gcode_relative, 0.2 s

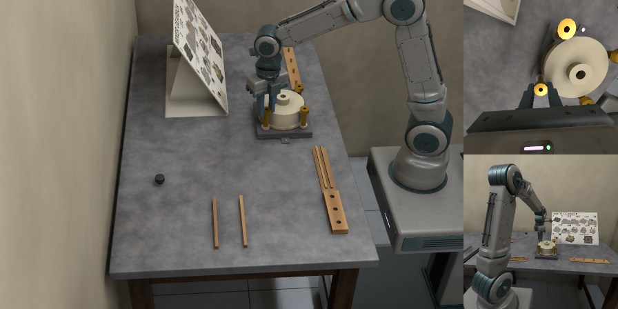R 485 -140 92, 0 0 -100, -90 -44 0, 25. Base. Camera 657 1277 1161, -4 -75 -66, -100 5 0

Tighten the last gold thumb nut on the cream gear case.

G91 G1 X0.0 Y0.0 Z0.0 A0.1 B0.1 C-24.2 S0.4
